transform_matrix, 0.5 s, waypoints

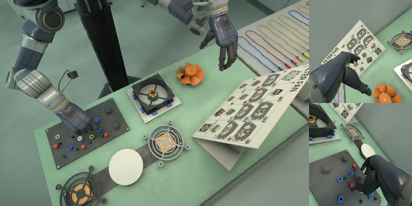R 460 -260 69, 1 0 -100, 91 41 1, 11, tips 18 28 107, 17 65 108, 6 43 74, -10 40 66, -21 39 60. L 526 243 241, 0 0 -100, -100 0 0, 96, tips 15 12 123, 21 -106 124, 4 -106 125, -13 -107 122, -28 -104 102. Base. Camera 785 -153 680, -40 24 -88, 51 86 0
right matrix: -0.409 0.912 0.009 0.460 0.912 0.409 0.003 -0.260 -0.001 0.010 -1.000 0.069; gripper: 0.011; thumb: 0.018 0.028 0.107; index: 0.017 0.065 0.108; middle: 0.006 0.043 0.074; ring: -0.010 0.040 0.066; little: -0.021 0.039 0.060
left matrix: 0.000 -1.000 -0.002 0.526 -1.000 0.000 -0.001 0.243 0.001 0.002 -1.000 0.241; gripper: 0.096; thumb: 0.015 0.012 0.123; index: 0.021 -0.106 0.124; middle: 0.004 -0.106 0.125; ring: -0.013 -0.107 0.122; little: -0.028 -0.104 0.102
base: 0.000 0.000 0.000

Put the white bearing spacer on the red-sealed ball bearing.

right matrix: -0.420 0.907 0.004 0.464 0.907 0.420 -0.003 -0.329 -0.005 0.002 -1.000 0.044; ring: -0.010 0.040 0.065
left matrix: 0.000 -1.000 -0.002 0.527 -1.000 0.000 0.000 0.243 0.000 0.002 -1.000 0.241
